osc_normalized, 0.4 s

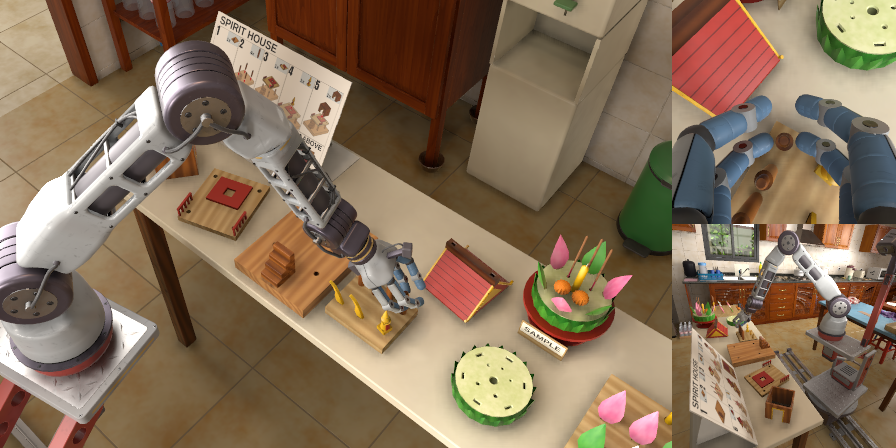R 672 -502 889, 21 -61 -76, -95 -31 -1, 19, tips 18 -17 146, 18 18 146, -18 18 146, -18 -18 146. Base. Camera -48 -718 1997, 56 30 -77, 48 -88 1

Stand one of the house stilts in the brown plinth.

[0.002, -0.001, -0.012, 0.000, 0.000, 0.000, 0.90, 0.000, 0.032, 0.000, 0.000, -0.032, 0.000, 0.000, -0.028, 0.000, 0.000, 0.028, 0.000, 0.000, 0.000, 0.000]
